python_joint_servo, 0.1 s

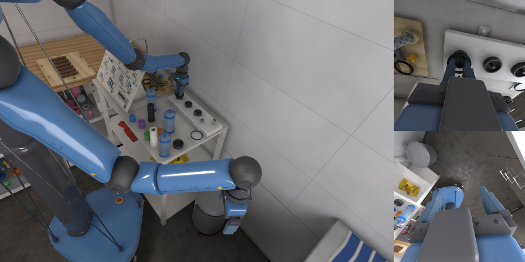R joints 9 30 85 0 -115 -9, 591 -300 270, 0 0 -100, 0 -100 0, 94. L joints 42 28 52 0 -82 -5, 450 551 69, -3 -2 -100, 60 -80 0, 21. Torso joints 845. Base. Camera 420 -591 931, 10 69 -72, 99 -4 11
right.servo_j([0.163, 0.526, 1.476, 0.000, -2.002, -0.163])
right.gripper.move(0.094)
left.servo_j([0.733, 0.489, 0.900, -0.006, -1.428, -0.088])
left.gripper.move(0.021)
torso.move(0.845)
base.move(0.000, 0.000, 0.000)

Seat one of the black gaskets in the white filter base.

right.servo_j([0.163, 0.527, 1.475, 0.000, -2.002, -0.163])
left.servo_j([0.730, 0.495, 0.874, -0.006, -1.410, -0.084])
left.gripper.move(0.023)
